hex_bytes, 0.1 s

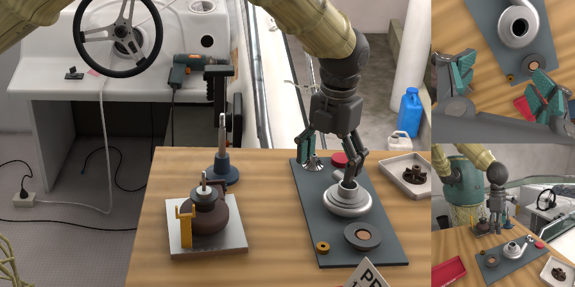R 217 623 901, 0 100 0, 76 0 -64, 90. Base. Camera 1597, 0 54 84, 100 0 0

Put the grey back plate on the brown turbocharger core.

7E98F08A58147F7798325800800800
